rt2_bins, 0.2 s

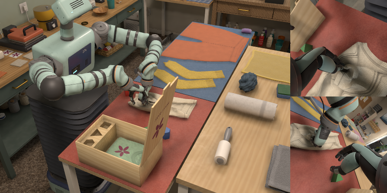R 480 -66 133, 0 0 -100, 71 70 0, 28, tips 13 19 104, 18 60 105, 3 60 106. L 446 63 33, -2 41 -91, -4 91 41, 0, tips 10 -35 104, 18 -39 104, 3 -40 106. Base. Camera 1076 -1083 1004, -39 71 -58, 89 46 -3

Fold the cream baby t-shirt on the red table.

0 128 128 128 128 128 128 166 128 128 128 128 128 128 128 128 128 128 128 128 128 128 128 255 126 134 133 130 123 132 127 124 130 128 128 128
